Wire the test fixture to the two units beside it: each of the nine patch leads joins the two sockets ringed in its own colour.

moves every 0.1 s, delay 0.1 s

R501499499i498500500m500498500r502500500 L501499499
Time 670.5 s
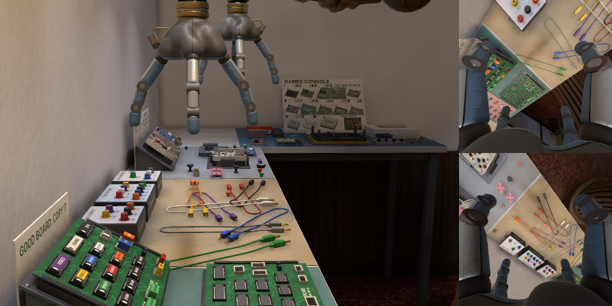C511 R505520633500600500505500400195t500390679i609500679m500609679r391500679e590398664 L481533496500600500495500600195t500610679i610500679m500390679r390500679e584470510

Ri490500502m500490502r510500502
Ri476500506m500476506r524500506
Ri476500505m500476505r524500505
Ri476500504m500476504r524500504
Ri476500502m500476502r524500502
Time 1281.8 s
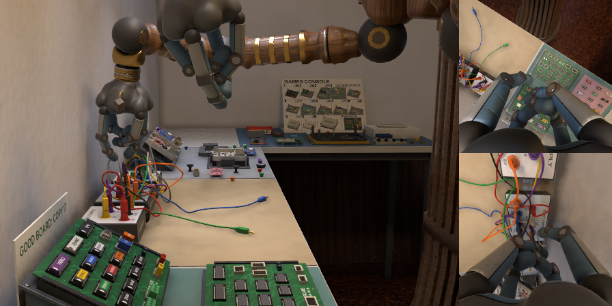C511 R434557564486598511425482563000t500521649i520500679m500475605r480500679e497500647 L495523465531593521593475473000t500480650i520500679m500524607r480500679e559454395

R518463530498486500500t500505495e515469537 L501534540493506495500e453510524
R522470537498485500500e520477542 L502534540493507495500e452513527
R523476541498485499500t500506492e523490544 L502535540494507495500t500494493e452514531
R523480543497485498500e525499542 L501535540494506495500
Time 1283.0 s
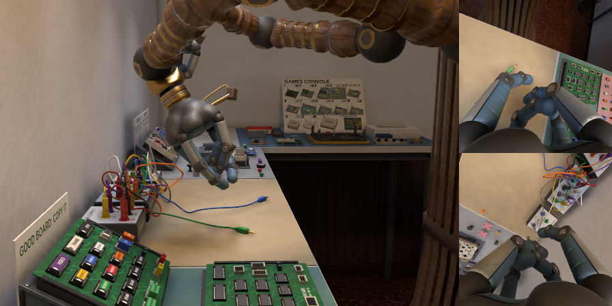C511 R461527613489599493401489508000t500520650i520500679m500475605r480500679e532485696 L496568515554582479572443460000t500480649i520500679m500524607r480500679e507475443

R522484543499487497500t500506492e536484522 L502536535494507497500t500494493e479532558
R523483543499487497500t500506491e535486519 L503534529495506498500e485531550
R523484542499486496500t500506492e535481516 L502530519497504499500t500494494e491526534
R523484542499486496500t500505493e535480514 L502522510499502499500t500494495e496519522
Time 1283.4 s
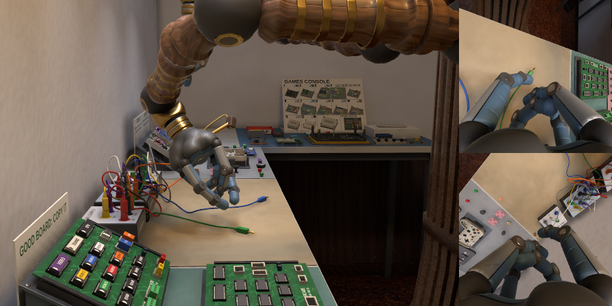C511 R470520632494599489401493487000t500521648i520500679m500476605r480500679e550480707 L497583530556575465563434459000t500480648i520500679m500524607r480500679e498488467

R523483541500487497500t500505494e534479511 L501512503500501500500
R523484541500487497500t500505495e531480508 L501504499t500494494
R522485541500488497500e531479506 Lt500494493
R520486538500488497500t500505496e527481504 Lt500494491
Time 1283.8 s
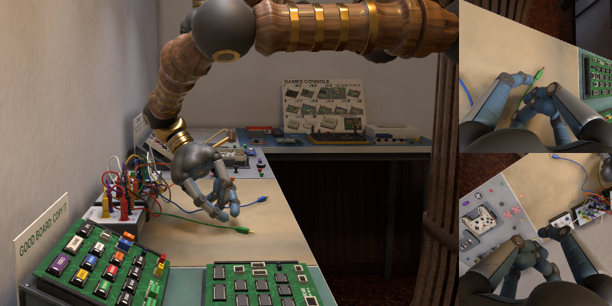C511 R482513654502599487407497465000t500521648i520500679m500475605r480500679e571468713 L497590533556574463562433459000t500480650i520500679m500524607r480500679e497493473

R518487533500489497500e523479501 Lt500494491
R514491525500492498500e515486500
R507495512t500506492e504494499 Lt500494493
Rt500506491e497499499
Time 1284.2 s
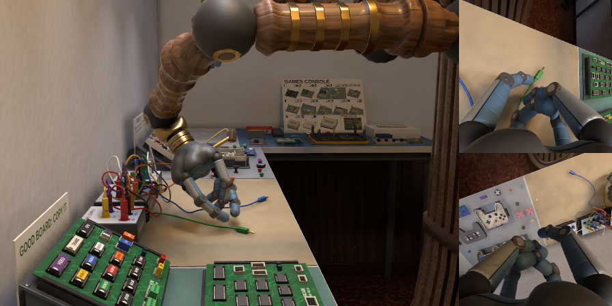C511 R489508667507599486412499452000t500520650i520500679m500476605r480500679e579462714 L497590533556574463562433459000t500480648i520500679m500524607r480500679e497493472

R501499498 Lt500494494
Rt500505493 Lt500494495
Rt500505494
Rt500505495 Lt500494494
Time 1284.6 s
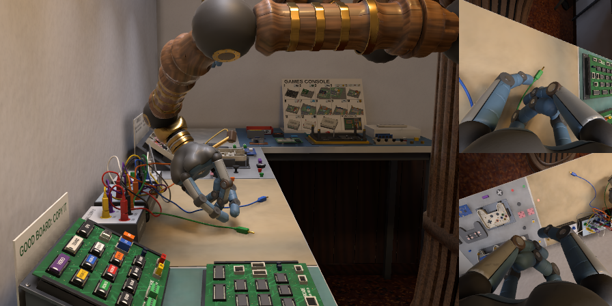C511 R489508667507599487412500452000t500521647i520500679m500476605r480500679e579462714 L497590533556574463562433459000t500480650i520500679m500524607r480500679e497493472

R501498497t500505495 L501499499t500494493
Rt500505496 Lt500494491
hold
hold
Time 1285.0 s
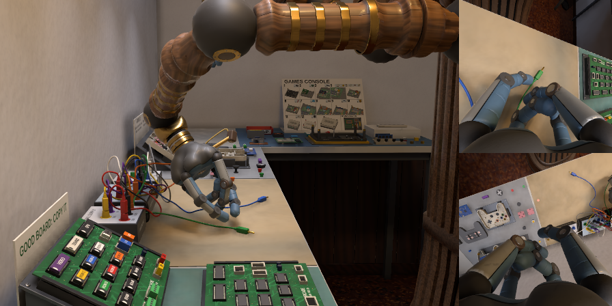C511 R489508667507599487412500452000t500520650i520500679m500476605r480500679e579461714 L497590533556574463562433459000t500480649i520500679m500524607r480500679e497493472

Rt500506492 Lt500494493
Rt500506491
L507501494498501498500t500494494
Rt500505493 L514504488496502495500t500494495
Rt500505494 L516508487496503494500
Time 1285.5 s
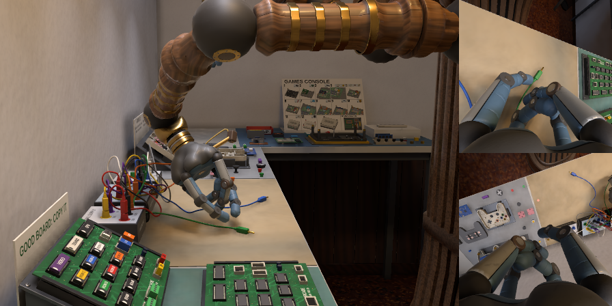C511 R489508667507599487412500452000t500521647i520500679m500476605r480500679e579461714 L499590531557572461560431460000t500480649i520500679m500524607r480500679e497494472

Rt500505495 L514511489497502495500t500494494
Rt500505495 L508510493498501497500t500494493
Rt500505496 L503508497t500494491
L501505500
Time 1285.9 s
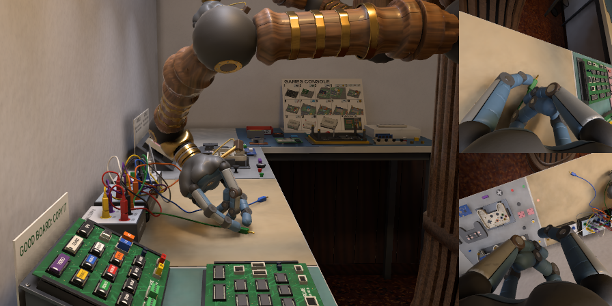C511 R489508667507599487412500452000t500521649i520500679m500475605r480500679e579461714 L504595527560567457554426461000t500480650i520500679m500524607r480500679e497498473

L501503500
Rt500506492 Lt500494493
Rt500506491 L501500499
Lt500494494
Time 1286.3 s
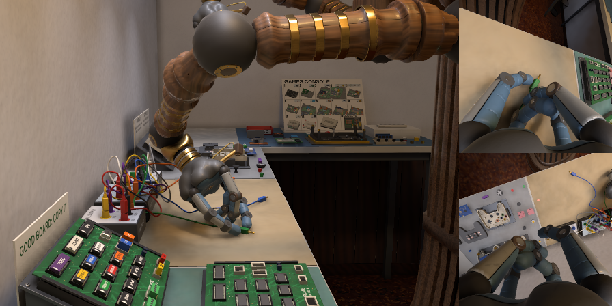C511 R489508667507599487412500452000t500521649i520500679m500476605r480500679e579461714 L504596527560567456554426461000t500480648i520500679m500524607r480500679e497499473

Rt500505493 Lt500494494r501500499
Rt500505494 Lt500494495i499500500
Rt500505495 L502500499
Rt500505495
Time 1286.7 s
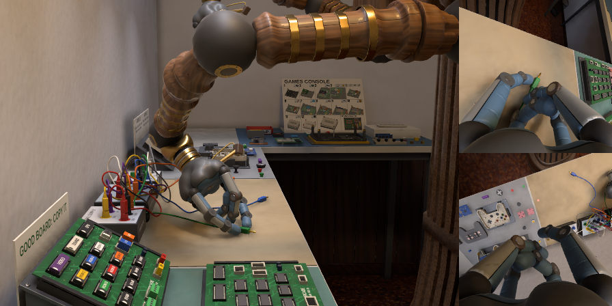C511 R489508667507599487412500452000t500521648i520500679m500475605r480500679e579461714 L504596527560567456554426461000t500480650i520500679m500524607r481500678e497499473

Rt500505496 Lt500494491r499500501
Li500499501
Li501499500r515500494
Rt500506492 Li487499496r520500488
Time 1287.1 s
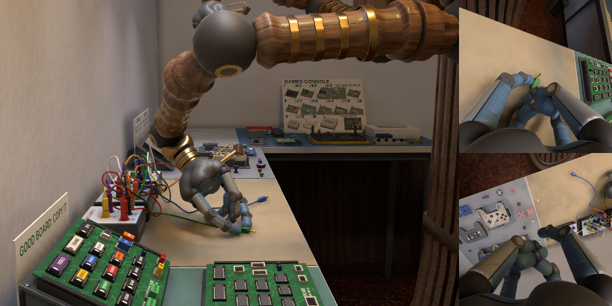C511 R489508667507599487412500452000t500520650i520500679m500476605r480500679e579461714 L504596527560567456554426461000t500480648i519500679m500524607r481500679e497499473

Rt500506491 Li480500488r520500488
Lt500494494r519500486
Rt500505493 Lt500494495r518499486
Rt500505494
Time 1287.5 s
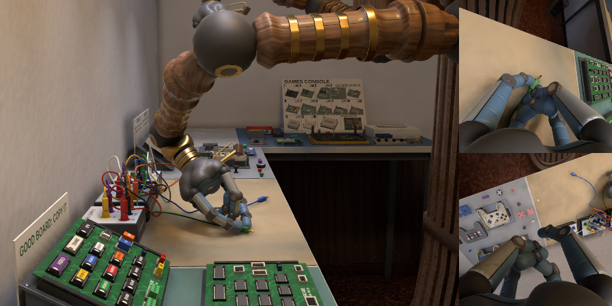C511 R489508667507599487412500452000t500521647i520500679m500476605r480500679e579461714 L504596527560567456554426461000t500480649i517501679m500525607r492500673e497499473

Rt500505495 Lt500494494
Rt500505495 Li480499488r516500488
Rt500505496 Lt500494491r516500489
hold
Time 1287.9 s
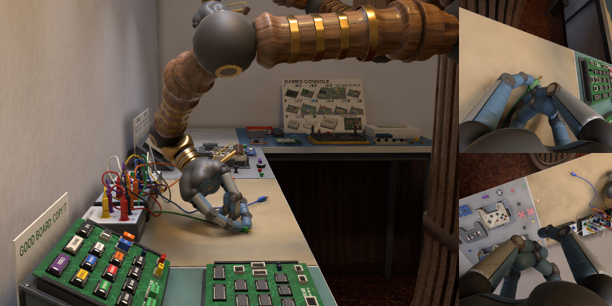C511 R489508667507599487412500452000t500520649i520500679m500475605r480500679e579461714 L504596527560567456554426461000t500480650i518501679m500524607r493500671e497499473

Rm500499508
Rt500506492
Rt500506491
L500496500501500501500
Rt500505493 L500488501502500504500
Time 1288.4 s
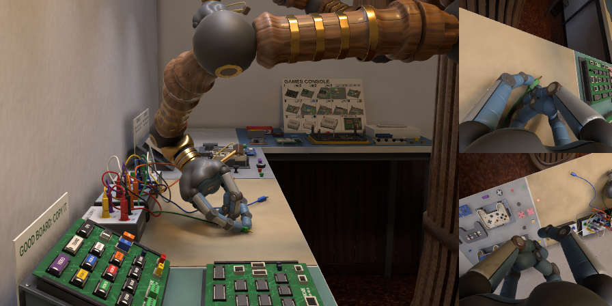C511 R489508667507599487412500452000t500521647i520500679m500476605r480500679e579461714 L504596528560567457555426461000t500480648i518500679m500525607r493499672e497499473

Rt500505494 L500479504505500507500e500478490
Rt500505495 L500469507507499510500e503467484
Rt500505495 L500460511509498512500e505463481
Rt500505496 L500456515511497512500e507464480
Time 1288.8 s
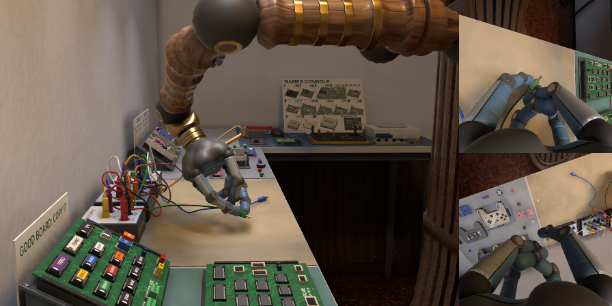C511 R489508667507599487412500452000t500521649i520500679m500475605r480500679e579461714 L503583531550579465565439455000t500480648i518500679m500524607r493499672e498485465

L500455518511497512500e509465480
L500455520511496512500e509468485
Rt500506492 L500457522511495512500e509471488
Rt500506491 L498459525511494512500e509473490
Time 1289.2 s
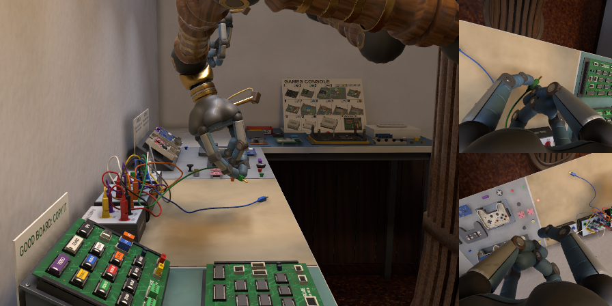C511 R489508667507599487412500452000t500520649i520500679m500476605r480500679e579462714 L502564541534592481578461450000t500480648i518500679m500524607r493499672e503469457

L496462528511493512500e508476495
Rt500505493 L494465530510493513500
Rt500505494 L492467531510493513500
Rt500505495 L491470533510492512500e501496501
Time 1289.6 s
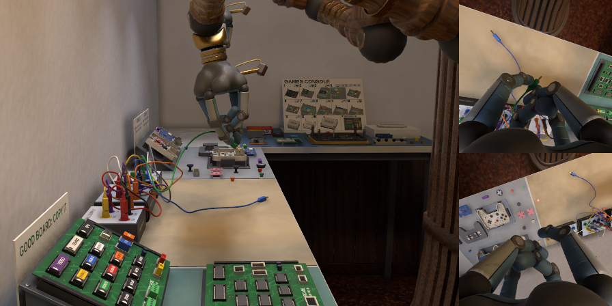C511 R489508667507599487412500452000t500521647i520500679m500475605r480500679e579462714 L498548556516599499588485455000t500480649i518500679m500525607r493499672e507458456

Rt500505495 L489473534510491513500e498502504
Rt500505496 L486476535509492513500e496503509
L484478535509492513500e494508512
R502499499 L482483535509491514500
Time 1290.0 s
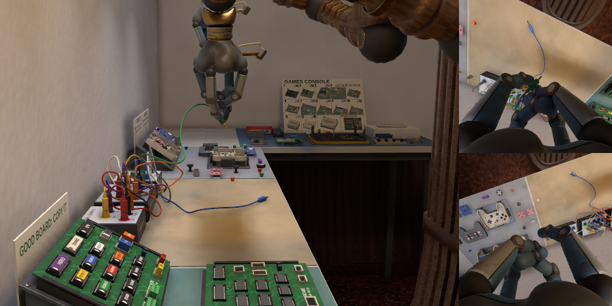C511 R489508667507599487412500452000t500520650i520500679m500476605r480500679e579462714 L491537572496599513594508466000t500480648i518500679m500524607r493499672e505459459

Rt500506492 L478488534508491514500
Rt500506491 L475492533508491515500
Rt500506492 L472498532508491515500
L468503531507492514500e495499527
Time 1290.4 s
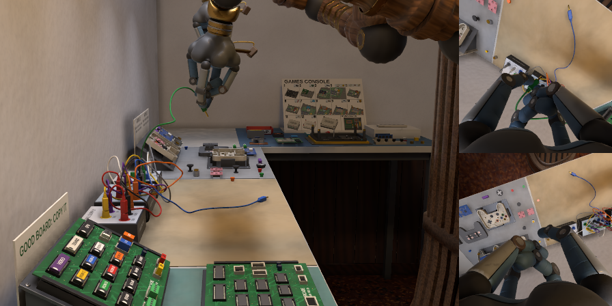C511 R489508667507599487412500452000t500521647i520500679m500476605r480500679e579462713 L479534588473594522593531482000t500480648i518500679m500525607r493499672e504457469

L466508528506492514500
Rt500505494 L465512525505492514500
Rt500505495 L464516523504493514500e493513529
Rt500505495 L463519519504493514500e494514528
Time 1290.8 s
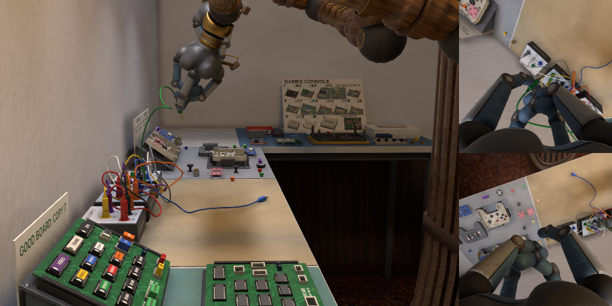C511 R489508667507599487412500452000t500521649i520500679m500475605r480500679e579461714 L462539601453585524587549495000t500480648i518500679m500524607r493499672e501459481

Rt500505495 L463522515503494513500e494518525
L463527509503495512500e493525521
Rt500506492 L464531505502495510500e493528517
L467536501502496509500e493531516
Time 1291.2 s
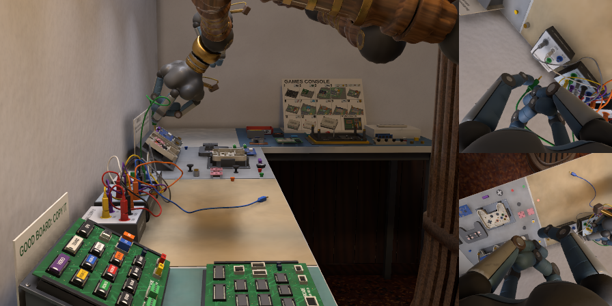C511 R489508667507599487412500452000t500520649i520500679m500476606r480500679e579461713 L447548606439576523579562504000t500480648i518500679m500524607r493499672e499465488

Rt500506492 L472539499501497508500e494533513
L480541499500498506500e495534513
Rt500505494 L487539498500499504500e497529510
L493531498e498523507
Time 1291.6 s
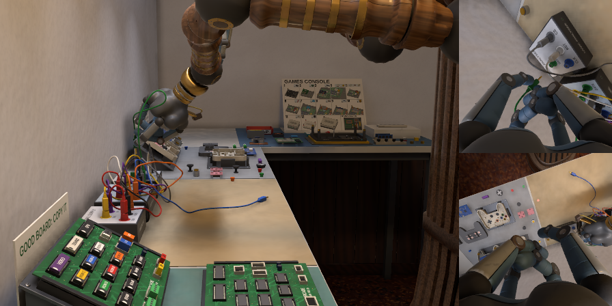C511 R489508667507599487412500452000t500521648i520500679m500475605r480500679e579461713 L435566607431569521572569508000t500480649i518500679m500525607r493499672e497481495

Rt500505495 L498522497500500502500e499517504
Rt500505495 L501510497
Rt500505495 L502504498
hold
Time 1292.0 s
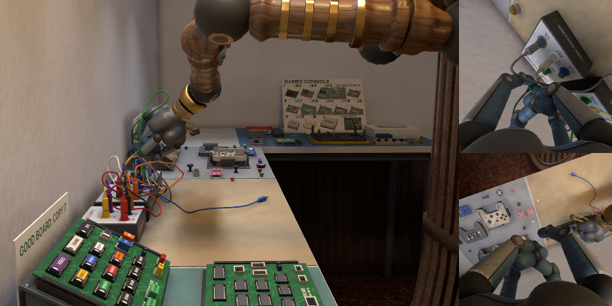C511 R489508667507599487412500452000t500520649i520500679m500476605r480500679e579462713 L434572607430568521571570509000t500480648i518500679m500524607r493499672e496485496

Rt500506492
hold
Rt500506492
hold
Rt500505494
hold
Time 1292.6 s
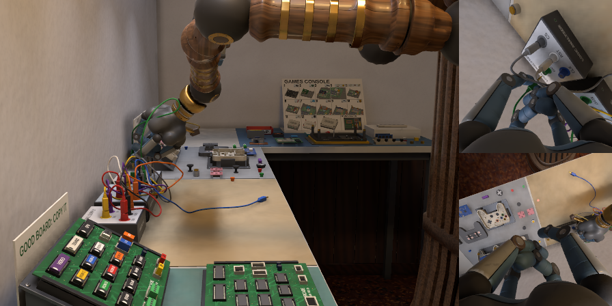C511 R489508667507599487412500452000t500521648i520500679m500475605r480500679e579462713 L434573607430568521571570508000t500480648i518500679m500524607r493499672e496485496

Rt500505495 L500499499
Rt500505495
Rt500505495
hold
Rt500506492
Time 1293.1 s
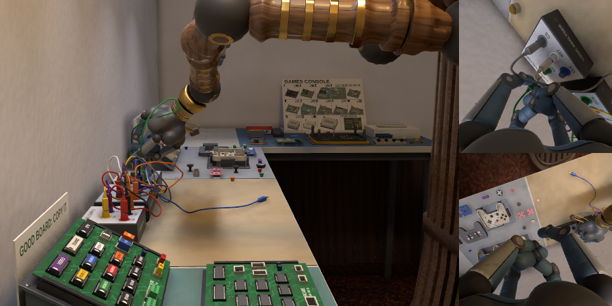C511 R489508667507599487412500452000t500520649i520500679m500476606r480500679e579462713 L434573607430568521571570508000t500480648i518500679m500524607r493499672e496485496

L501501499
L502504499500499500500
L502506499
L501506499
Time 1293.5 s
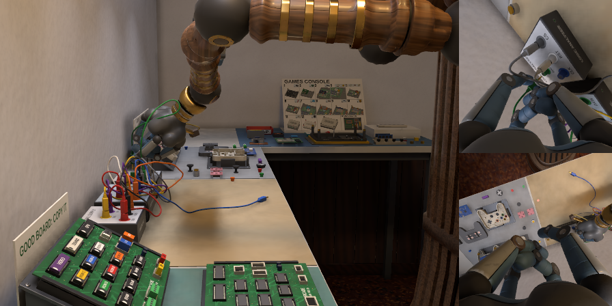C511 R489508667507599487412500452000t500521648i520500679m500476605r480500679e579462713 L434574607430569521571570509000t500480648i518500679m500525607r493499672e496486496

Rt500505494 L500506499
Rt500505495 L500505499
Rt500505496 L501503499
L501503499
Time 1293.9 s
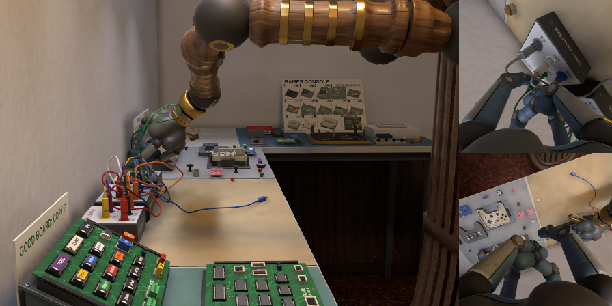C511 R489508667507599487412500452000t500520649i520500679m500475605r480500679e579462713 L434576607430569521571570509000t500480648i518500679m500524607r493499672e496488496

Rm500499508
Rt500506492
Rt500506491
Rt500506492
L501501499
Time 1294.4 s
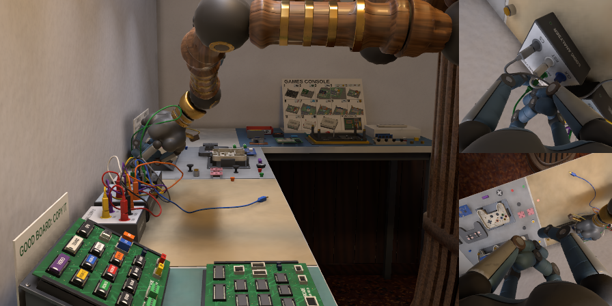C511 R489508667507599487412500452000t500521648i520500679m500476605r480500679e579462713 L434577607430569521571570509000t500480648i518499679m500524607r493498671e496489496

L501504499
Rt500505494 L500507499
Rt500505495 L500509499e500506507
Rt500505495 L500511499e500506508
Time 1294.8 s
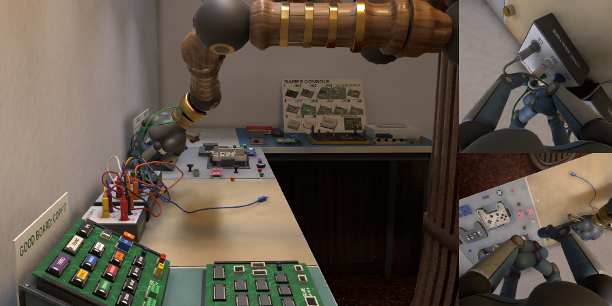C511 R489508667507599487412500452000t500520649i520500679m500475605r480500679e579461713 L434578607430568521571570509000t500480647i518498679m500524607r494497671e496490496

Rt500505495 L501510499
L501511499
Rt500506492 L500511499
Rt500506491 L500508500
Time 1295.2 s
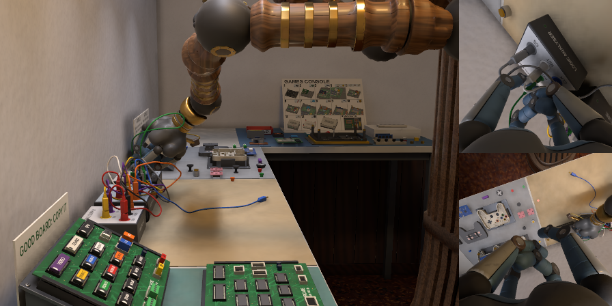C511 R489508667507599487412500452000t500520649i520500679m500476606r480500679e579461714 L434581607430568521571570510000t500480648i519496679m500524607r495496670e496491497

Rt500506492
hold
hold
Rt500505494 L501502500
Rt500505495
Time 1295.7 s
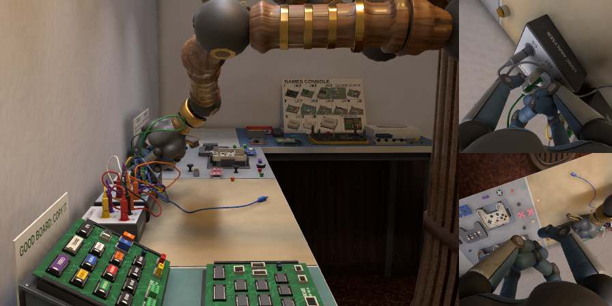C511 R489508667507599487412500452000t500521648i520500679m500475605r480500679e579461714 L434581607430568521571570510000t500480648i519496679m500524607r494497671e496492497

Rt500505496
hold
hold
Rt500506492 Lt500494493i496504498r499501501
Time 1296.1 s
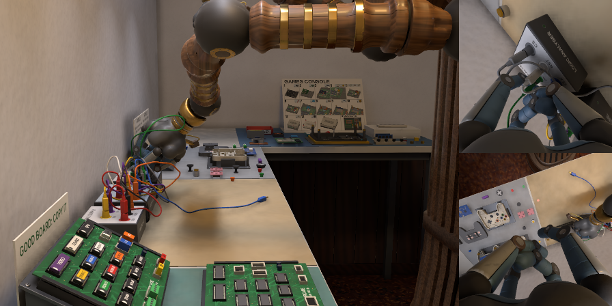C511 R489508667507599487412500452000t500520650i520500679m500476606r480500679e579461714 L434581607430568521571570510000t500480648i519496679m500524607r494497671e496491497

Rt500506491 Lt500494494i502508500r490500501
Rt500506492 Li503511500
Lt500494495i502513499r490500501
Li502511499r487500503
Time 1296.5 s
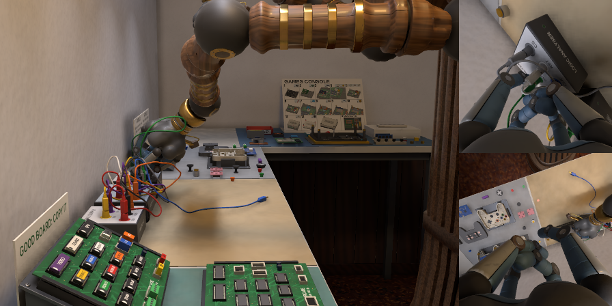C511 R489508667507599487412500452000t500521648i520500679m500476605r480500679e579461714 L434582607430569521571570510000t500480649i520504679m500524607r486497671e496492497

Rt500505494 Lt500490486i501505499r491500503
Rt500505495 Lt500487481i501498501r494500503
Rt500505495 Lt500490485i500491502r499500502
Rt500505495 Lt500493489i500486502
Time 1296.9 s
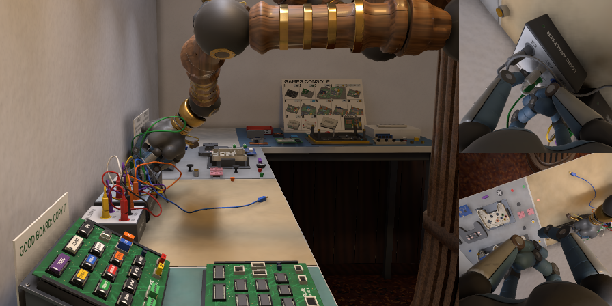C511 R489508667507599487412500452000t500520649i520500679m500475605r480500679e579461714 L434582607430569521571569510000t500478646i520503679m500523606r478497675e496492497

Lt500495493i500484501m500502506
Rt500506492 Lt500495495i499491500
Rt500506491 Lt500495496i500503500m500502507
Rt500506492 Lt500495496i500509499
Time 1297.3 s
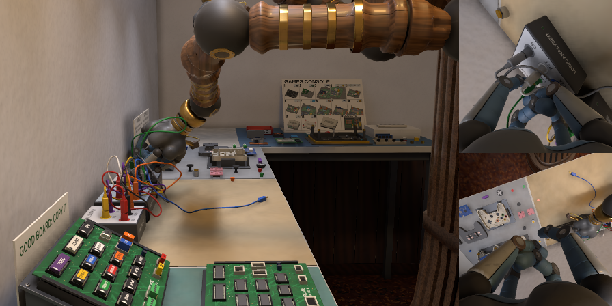C511 R489508667507599487412500452000t500521648i520500679m500476605r480500679e579461714 L434582607430569521571570509000t500479648i520491680m500524606r478497675e496492497

Lt500493491i500509499
Lt500489482i500512498
Rt500505495 Lt500486478i500513498
Lt500487480i500513498
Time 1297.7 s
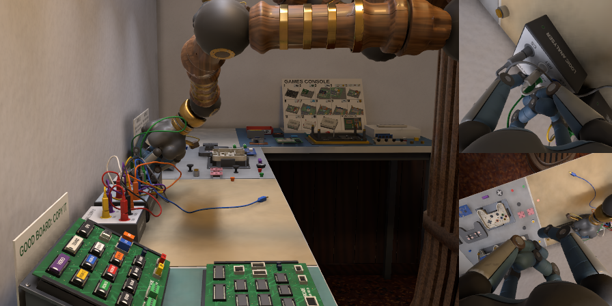C511 R489508667507599487412500452000t500521648i520500679m500475605r480500679e579461714 L434582607430569521571570509000t500478645i520503678m500524606r478497675e496492497

Rt500505495 Lt500492490i500508499
Rt500505495 Lt500495494i500500501m500502506
Lt500495495i501491503
Rt500506492 L502496500499500499500t500495495i500484503
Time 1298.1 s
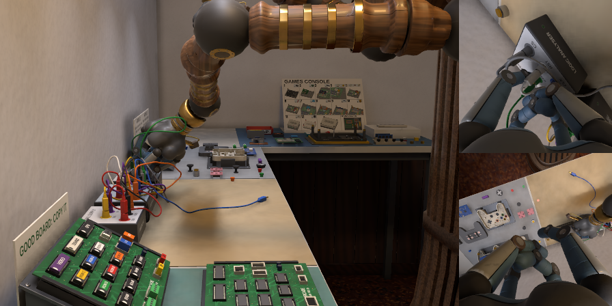C511 R489508667507599487412500452000t500520649i520500679m500476606r480500679e579461714 L434582607430569521571570509000t500479646i520506678m500524606r478497675e496492497

L501489500498499497500t500495496i501484503m500502507
Rt500506492 L499484500497497494500i500485500
L497484501495496491500t500495495i500498499
L497486502494495488500i499507498r501501502e503488522
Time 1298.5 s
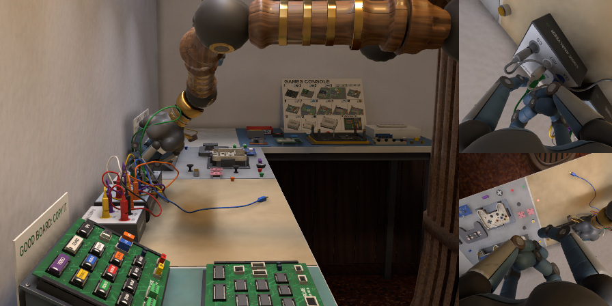C511 R489508667507599487412500452000t500521648i520500679m500476605r480500679e579461714 L433577607436575515577563509000t500480650i520488680m500525606r478497675e497488500

Rt500505494 L497488502493495487500t500494494i500511499r502502503
Rt500505495 L498489502493495487500
Rt500505495 L498493502493496488500t500493492i500504500
Rt500505495 L498495502494497489500t500494491r501501501
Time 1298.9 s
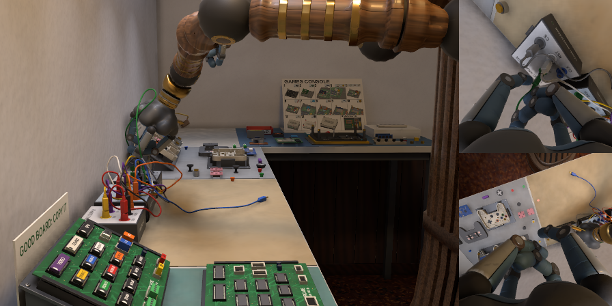C511 R489508667507599487412500452000t500520649i520500679m500475605r480500679e579461714 L432574608451587502587548508000t500480650i520499679m500524607r480499678e498485510

L499496501495498492500
Rt500506492 L500497500497498495500t500494493
L501498499
Rt500506492 L501498499499500500500t500494494
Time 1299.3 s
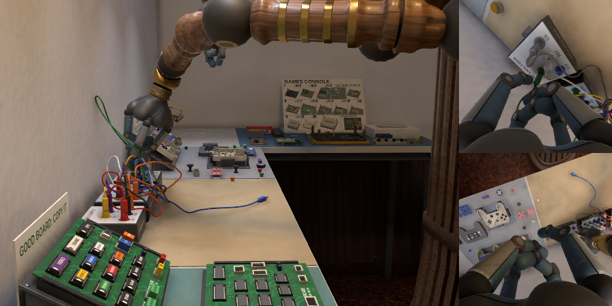C511 R489508667507599487412500452000t500521648i520500679m500476606r480500679e579461714 L432573608460591497591541509000t500480649i520500679m500524607r480500679e499486516

Lt500494495
Rt500505494 L501499499500500500500
Lt500494494
Rt500505495 Lt500494491
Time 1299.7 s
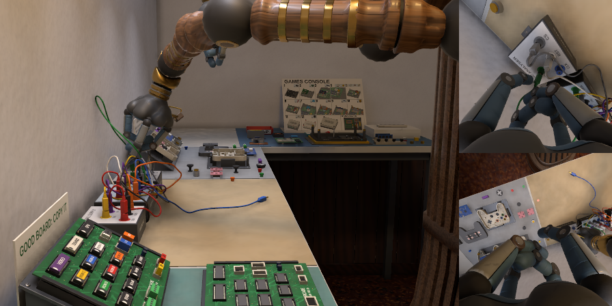C511 R489508667507599487412500452000t500520648i520500679m500475605r480500679e579461714 L432573608460591496591541508000t500480650i520500679m500524607r480500679e500486516

Rt500505495
Rt500505495 Li484500493r515500494
Li480500488r520500488
Rt500506492 Li480500488r520500488
Lt500494494i481500487r519501487
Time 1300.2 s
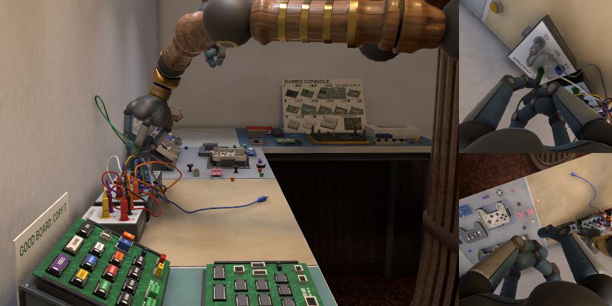C511 R489508667507599487412500452000t500520649i520500679m500476606r480500679e579461714 L432573609460591496591541508000t500480648i510500675m500524607r490500674e500486516

Lt500494495i481500487r519501487
hold
Lt500495495
Rt500505494
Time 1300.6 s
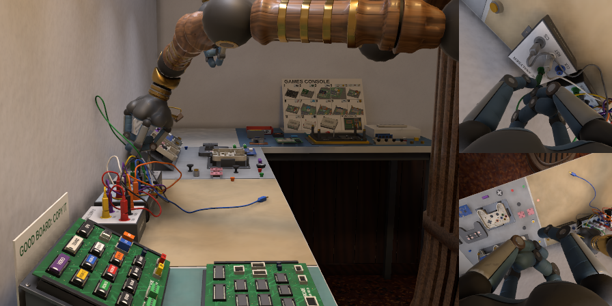C511 R489508667507599487412500452000t500521648i520500679m500475605r480500679e579461714 L432573609460591496591541508000t500480650i510501675m500524607r490501674e500486516

Rt500505495 Lt500494492
Rt500505495
Rt500505496
hold
Rt500506492
L502502499
L503508499
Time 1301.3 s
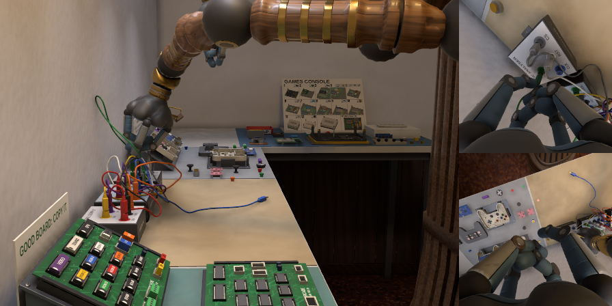C511 R489508667507599487412500452000t500520648i520500679m500476606r480500679e579461714 L432573609460591496591541508000t500480648i510500675m500524607r490500674e500487516

L504514499e501509507
L503519499t500495495e502509507
Rt500505494 L502523498
Rt500505495 L502525498t500494493
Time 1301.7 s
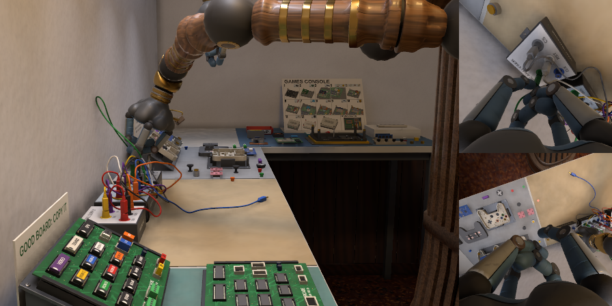C511 R489508667507599487412500452000t500521648i520500679m500475605r480500679e578461714 L433575609458591497591542508000t500480648i510496674m500524607r490496673e500487517

Rt500505495 L501528498t500494491
Rt500505495 L501531498t500494492
L500531498
Rt500506492 L499531498
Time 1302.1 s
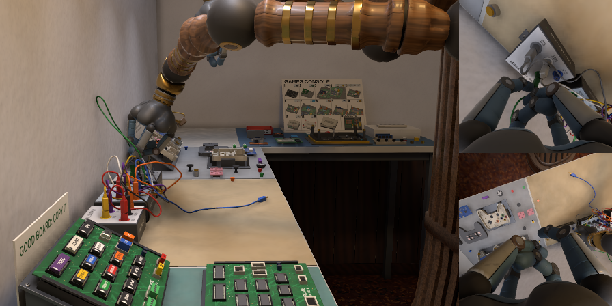C511 R490508666507599487412500452000t500520649i520500679m500476606r480500679e578462713 L434576609457590497590543509000t500479646i510491672m500524607r489491672e500488517

R498501500 L498501500500500500500
Rt500506492
Lt500494495
Rt500505494 Lt500494496
